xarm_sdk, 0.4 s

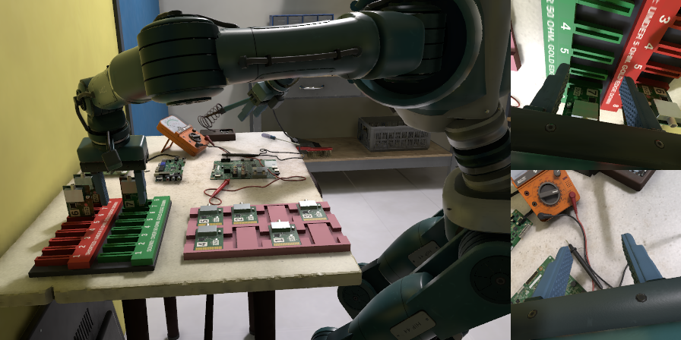R 532 -242 841, 68 -12 -72, -19 -98 -2, 58. L 529 294 793, 12 -21 -97, 87 50 0, 59. Base. Camera -43 876 1116, 42 -84 -33, -90 -44 -2
right.set_servo_cartesian([531.6, -242.4, 841.5, -178.5, -43.8, -12.1])
right.set_gripper_position(448)
left.set_servo_cartesian([528.6, 293.9, 792.6, -179.8, 14.0, 119.9])
left.set_gripper_position(455)
base.move(0.0, 0.0, 0.0)

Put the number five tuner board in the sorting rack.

right.set_servo_cartesian([531.6, -242.4, 841.4, -178.4, -43.7, -12.1])
left.set_servo_cartesian([485.2, 261.6, 783.5, -179.6, -3.8, 120.0])
base.move(0.0, -0.2, 0.0)
